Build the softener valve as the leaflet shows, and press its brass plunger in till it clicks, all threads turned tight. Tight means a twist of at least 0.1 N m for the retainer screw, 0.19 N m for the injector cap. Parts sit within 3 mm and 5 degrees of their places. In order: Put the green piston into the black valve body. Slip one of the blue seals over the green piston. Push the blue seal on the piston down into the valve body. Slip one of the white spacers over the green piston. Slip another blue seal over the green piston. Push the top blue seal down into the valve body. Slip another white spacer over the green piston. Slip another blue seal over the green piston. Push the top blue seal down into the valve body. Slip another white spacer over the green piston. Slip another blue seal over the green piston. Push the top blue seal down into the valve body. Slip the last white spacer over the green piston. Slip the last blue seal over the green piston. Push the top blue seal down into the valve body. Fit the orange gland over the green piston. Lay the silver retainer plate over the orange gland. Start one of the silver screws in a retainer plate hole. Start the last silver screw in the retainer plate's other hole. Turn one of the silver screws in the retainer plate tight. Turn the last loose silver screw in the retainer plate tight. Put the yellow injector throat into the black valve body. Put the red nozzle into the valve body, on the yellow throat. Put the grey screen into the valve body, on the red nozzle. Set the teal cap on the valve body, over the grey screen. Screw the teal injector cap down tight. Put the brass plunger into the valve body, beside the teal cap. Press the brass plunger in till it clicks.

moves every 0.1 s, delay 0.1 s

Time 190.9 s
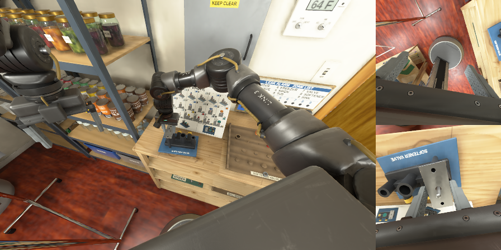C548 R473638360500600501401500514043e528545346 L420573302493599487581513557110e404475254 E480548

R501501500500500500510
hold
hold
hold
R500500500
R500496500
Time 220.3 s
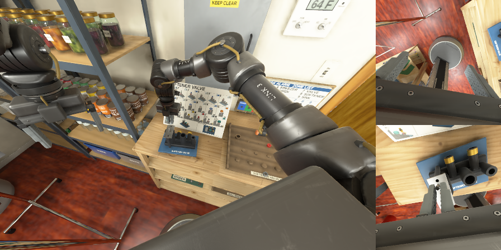C548 R475630369501600500597500475009e527536344 L420573302493599487581513557110e404475254 E480548

R500509500
R500506500
hold
R500500500
hold
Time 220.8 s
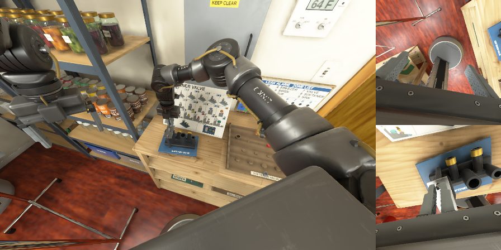C548 R475634369500600500597500475009e526539344 L420573302493599487581513557110e404475254 E480548

hold
R501500500
hold
R501502500
R500503499
R500503499
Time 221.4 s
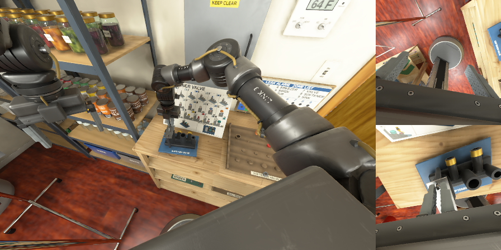C548 R475634369500600500597500475009e526539344 L420573302493599487581513557110e404475254 E480548

R500504500
R500505500
R500506500
R500508500
R500509500
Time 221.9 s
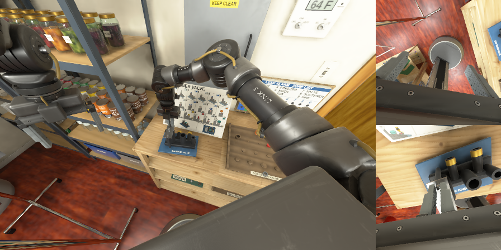C548 R475634370500600501597500475009e526540345 L420573302493599488581513557110e404475255 E480548

hold
hold
R500504500
R500501500
R500500500
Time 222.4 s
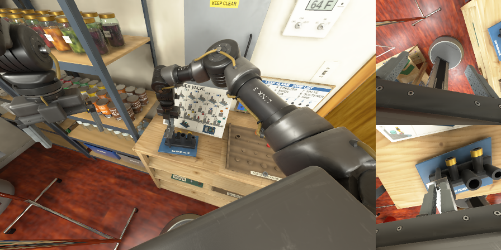C548 R475634370500600501597500475009e526540345 L420573302493599488581513557110e404475255 E480548

hold
hold
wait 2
R500502500
R500503500
R500504500
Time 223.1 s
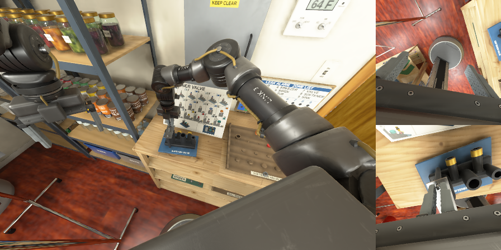C548 R475634369500600500597500475009e526539344 L420573302493599487581513557110e404475254 E480548

R500506500
R500507500
R500509500
hold
hold
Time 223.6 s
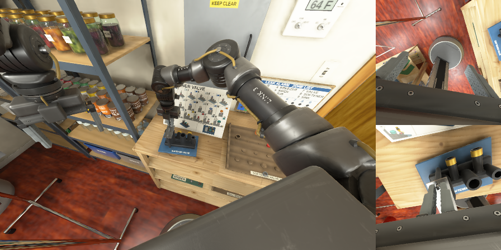C548 R475634370500600501597500475009e525540345 L420573303493599488581513557110e404475255 E480548

hold
R501504500
R501500500
hold
R500499500
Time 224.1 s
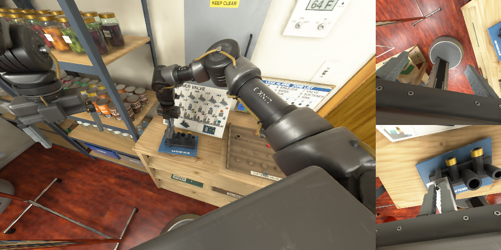C548 R475634369500600500597500475009e526539344 L420573302493599487581513557110e404475254 E480548

hold
hold
hold
R500501500
R500501499
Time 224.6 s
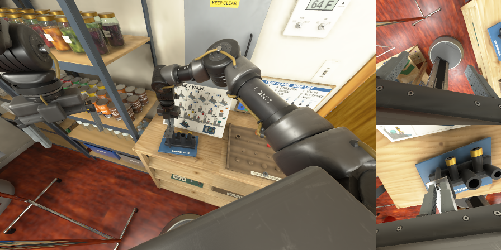C548 R475634369500600500597500475009e526539344 L420573302493599487581513557110e404475254 E480548

R500502499
R500502499
R500503499
R500505499
R500506499
R500507499
R500508499
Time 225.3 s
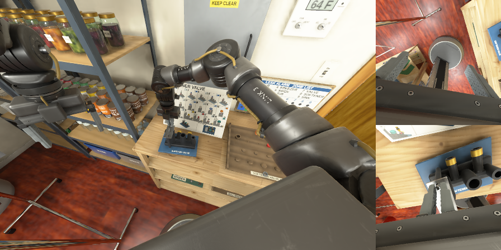C548 R475634369500600501597500475009e526540345 L420573302493599488581513557110e404475255 E480548

R500509499
hold
hold
R500505500
R500501500
R500500500
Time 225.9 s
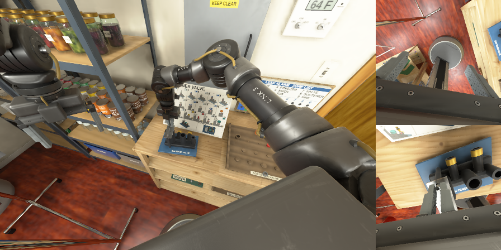C548 R475634370500600501597500475009e525540345 L420573302493599488581513557110e404475255 E480548

hold
hold
hold
hold
hold
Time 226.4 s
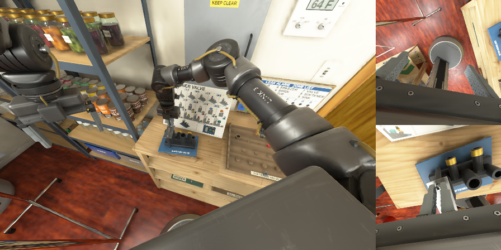C548 R475634369500600500597500475009e526539344 L420573302493599487581513557110e404475254 E480548

hold
R499502500
R499503500
R500503500
R501503500
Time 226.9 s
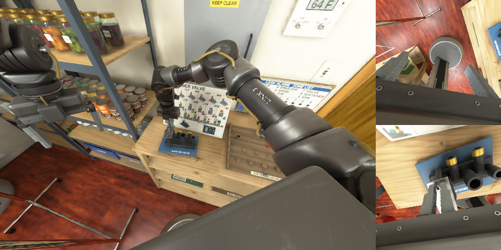C548 R475635369500600500597500475009e525540344 L420573302493599487581513557110e404475254 E480548

R501503500
R499503500
hold
hold
hold
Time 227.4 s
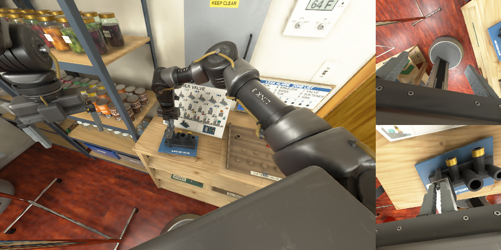C548 R475636369500600500597500475009e525541344 L420573302493599488581513557110e404475254 E480548

R500502500500523500500
R500502500500546501500
R500502500500558501500
R500502500500559500500
R500502500500559500500e502509502
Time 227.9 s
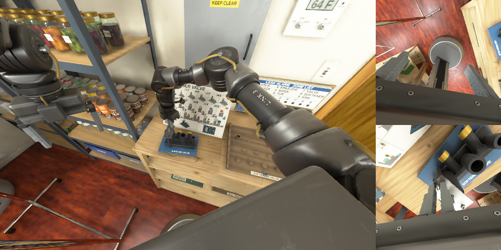C548 R475636369500600500565500424009e527544345 L420573302493599487581513557110e404475254 E480548

R500502500500559500500e501504501
R500502500500559501500e501502500
R500501500500560500500e501502501
R500501500500559500500e501501501
R500501500500558500500e500499500
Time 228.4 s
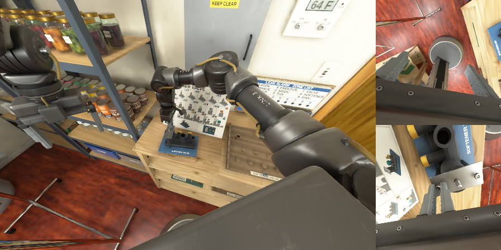C548 R475637369500600500465500406009e527547346 L420573302493599487581513557110e404475254 E480548

R500501499500558500500e500500500
R500501499500558500500e500501500
R500501499500559500500e500501500
R500501499500558500500e500499500
R500501499500558500500e500499500
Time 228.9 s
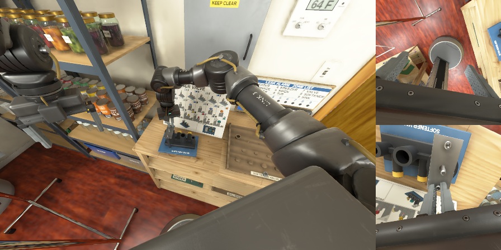C548 R475636369500600500402500482009e527546345 L420573302493599487581513557110e404475254 E480548

R500501499500559500500e501501501
R499501499500559500500e501501501
R499501499500559501500e501500500
R499501499500558501500e499501499
R499501499500558500500e499501500
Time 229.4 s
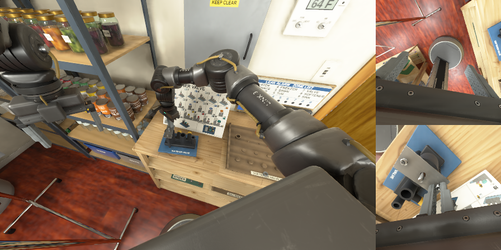C548 R475636369500600501436500577009e527545346 L420572302493599487581513557110e404474254 E480548

R499501499500558500500e499500500
R499501499500559501500e502501501
R499501500500559501500e502501501
R499501500500559501500e499501499
R499501500500558500500e499501500
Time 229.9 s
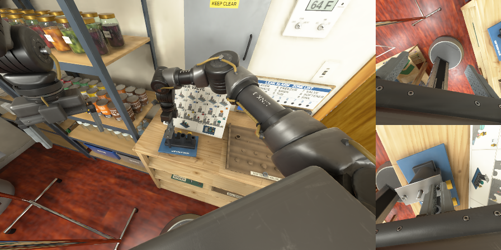C548 R475637369500600500534499594009e527546346 L420573302493599487581513557110e404475255 E480548

R499501500500558501500e501500500
R499501500500559501500
R499501500500555501500e502506501
R499501500500535500500
R499501500500514500500
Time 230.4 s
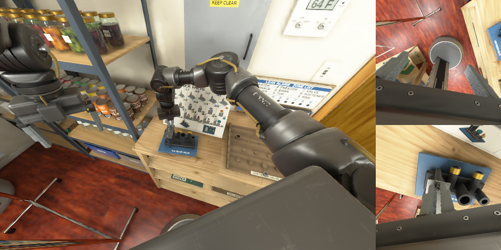C548 R475637369500600500597500523009e527548346 L420573302493599488581513557110e404475254 E480548

hold
hold
R500500500500499501510
R500500500500495501508
R500499500500477500500
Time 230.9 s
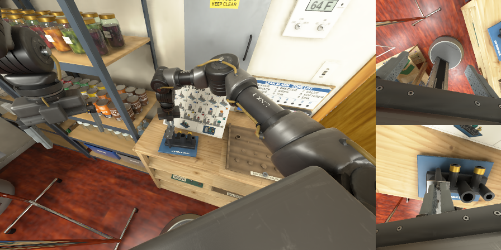C548 R475637369500600500598500518013e527549346 L420574302493599487581513557110e404475255 E480548

R500499500500456500500
R500499500500445500500
R501500500500443500500
R500500500500443500500e494484496
R500499500500443500500
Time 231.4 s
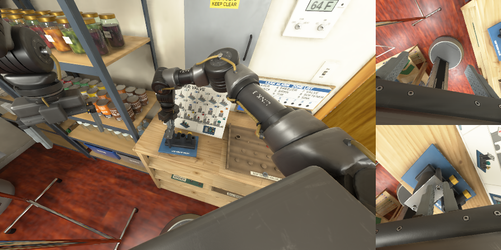C548 R475637369500600500554500584017e527545345 L420574302493599487581513557110e404475255 E480548

R500499500500442499500
R500499500500443500500
R500500500500443500500e499496499
R501500500500443500500e500499500
R501500500500443500500e502501501
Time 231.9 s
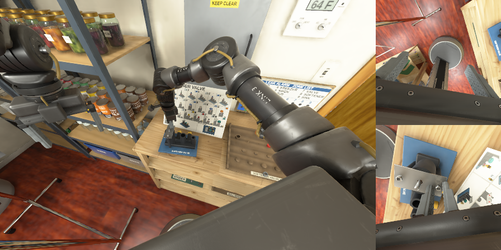C548 R475636369500600500456500590017e525538344 L420573302493599488581513557110e404475254 E480548

R500500500500442500500e500500500
R500500500500443500500e500501500
R500500500500443500500e500500500
R500500500500443500500e500500500
R500500500500443500500e500500500
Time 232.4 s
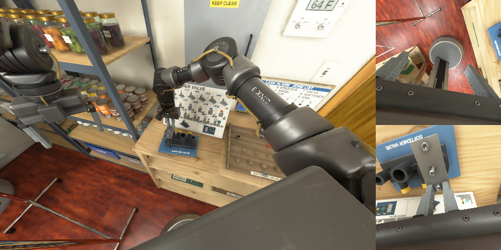C548 R475637369500600500400500509017e525538344 L420573302493599487581513557110e404475254 E480548

R500500499500442500500e501499500
R500500500500442500500e501499500
R500500500500442500500e500500500
R500500500500443500500e502502501
R500500500500443500500e501499500
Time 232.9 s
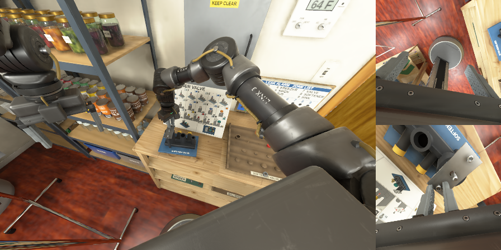C548 R475637369500600500441500419017e524538344 L420573302493599487581513557110e404475254 E480548

R500500500500443500500e500500500
R500499500500443500500e500500500
R500500500500443500500e502502501
R500500500500443500500
R500500500500443500500e498498499
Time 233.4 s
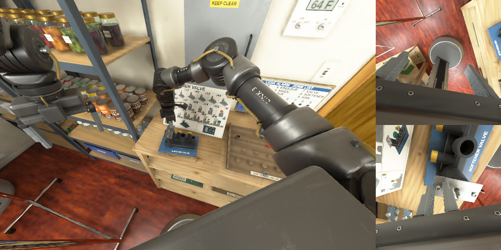C548 R475637369500600500538500408017e525538344 L420573302493599487581513557110e404475254 E480548

R500499499500442500500
R500500499500446500500
R500499500500465500500
R500500500500487500500
hold
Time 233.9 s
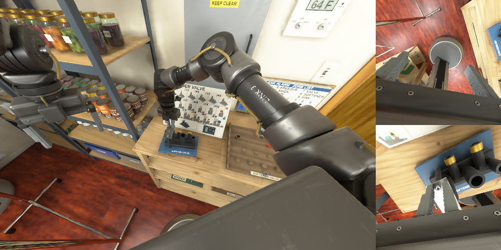C548 R475636369500600500594500465017e523535343 L420573302493599487581513557110e404475254 E480548

R501500500500500500483
hold
hold
hold
R500500500500504500500
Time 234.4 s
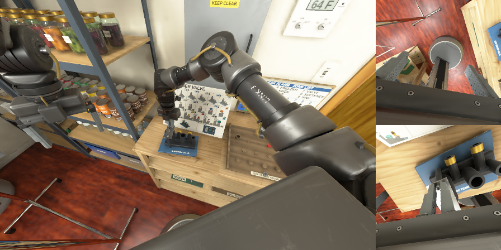C548 R475637369500600500594500466009e523535342 L420573302493599487581513557110e404475254 E480548

R500500500500523500500
R500500500500545500500
R500500500500556500500
R500500500500558500500
R500500500500558500500
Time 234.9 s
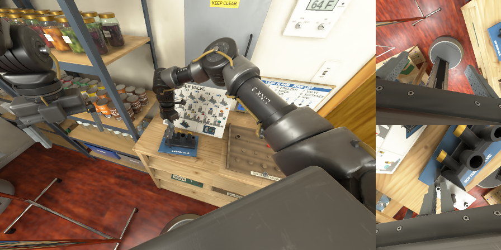C548 R475637369500600500555500417009e525539344 L420573302493599487581513557110e404475254 E480548

R500500500500558500500
R500499500501559500500
R500499500501559500500
R500499500500559501500e504507502
R500499500500559501500e503502501
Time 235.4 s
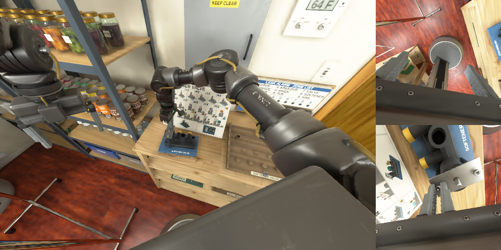C548 R475637369500600500456500410009e527546345 L420573302493599487581513557110e404475254 E480548

R500499500500558500500e500500500
R500499500500558500500e500498500
R500499500500558500500e500499500
R500499500500559500500e500501500
R500499500500559500500e500499500
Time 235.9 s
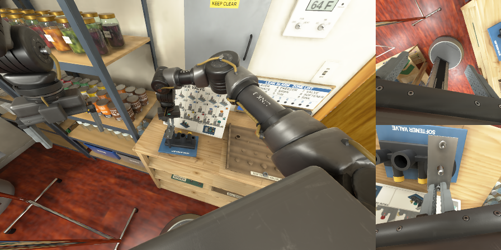C548 R475637369500600500400500493009e527547346 L420574302493599487581513557110e404475254 E480548

R500499500500558500500e500498500
R500499500500558500500e500498500
R500499500500558500500e500499500
R500499500500558500500e500499500
R500499500500558500500e500500500
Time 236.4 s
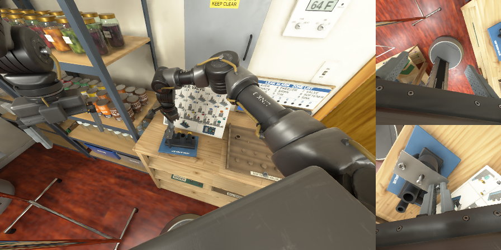C548 R475637369500600500444500583009e527547346 L420574302493599487581513557110e404475255 E480548

R500499500500559500500e500500500
R500499500500559500500e500500500
R500499500500559500500e500500500
R500499500500558500500e500498500
R500499500500558500500e500498500
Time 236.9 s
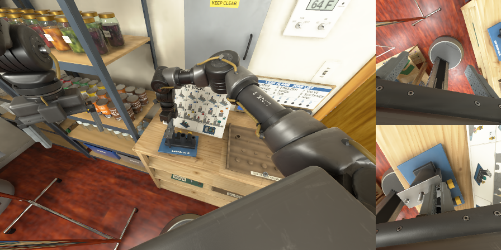C548 R475637369500600500545500589009e527546346 L420573302493599487581513557110e404475254 E480548

R500499500500558500500
R500499500500559500500e501506501
R500499500500555500500
R500499500500536500500
hold
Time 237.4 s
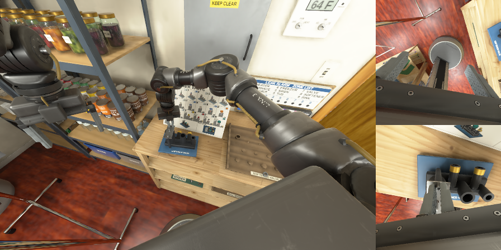C548 R475637369500600500599500512009e527549346 L420573302493599487581513557110e404475254 E480548

hold
hold
R500499500500500500510
R500499500500500500508
hold
R500501499
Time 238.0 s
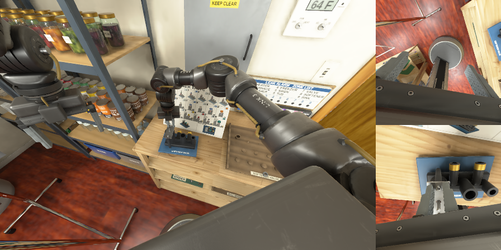C548 R475637369500600500600500506019e527550346 L420573302493599487581513557110e404475254 E480548

R500501499500487500500
R500500499500465500500
R500499500500449500500
R501500500500443500500e497487498
R501500500500442500500
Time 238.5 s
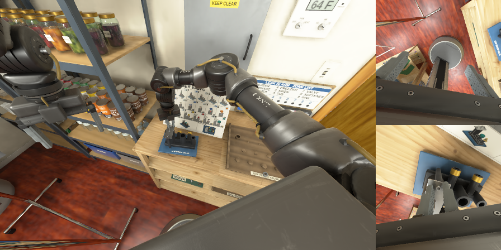C548 R475637369500600500589500546017e527548346 L420573302493599487581513557110e404475254 E480548

R500500500500442500500
R500500499500442500500e496487497
R500500500500441500500
R500499500500442500500
R500499500500442500500
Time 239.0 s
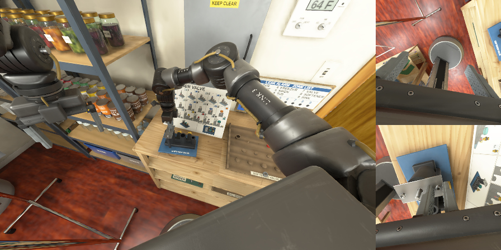C548 R475637369500600500504500600017e525541344 L420573302493599487581513557110e404475254 E480548

R501499500500442500500e498497499
R501500500500442500500e501503501
R500500500500442500500e502502501
R500500500500441500500e500500500
R500500500500442500500e500500500
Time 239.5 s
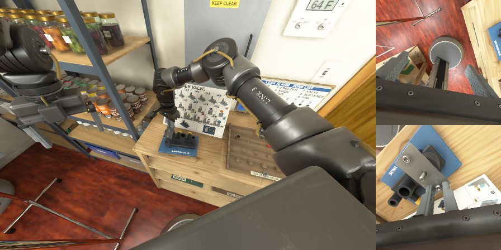C548 R475637369500600500416500554017e525539344 L420573302493599487581513557110e404475254 E480548

R500500500500443500500e500500500
R500500500500442500500e500500500
R500500500500442500500e501499500
R500500500500441500500e501499500
R500500499500442500500e500500500
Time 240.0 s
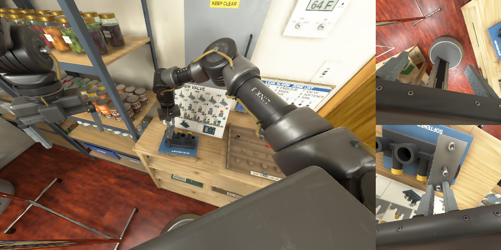C548 R475637369500600500411500455017e525539344 L420573302493599487581513557110e404475254 E480548

R500499499500441500500e500500500
R500500500500441500500e501499500
R500500500500441500500e501499500
R500500500500442500500e500500500
R500500500500442500500e500500500
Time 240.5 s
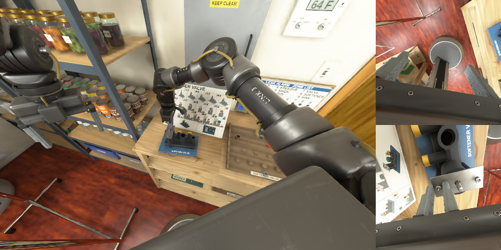C548 R475637369500600500494500400017e524538344 L420573302493599487581513557110e404475254 E480548

R500500500500442500500e500500500
R500500500500442500500
R500499500500441500500
R500499500500454500500
R500499499500477500500
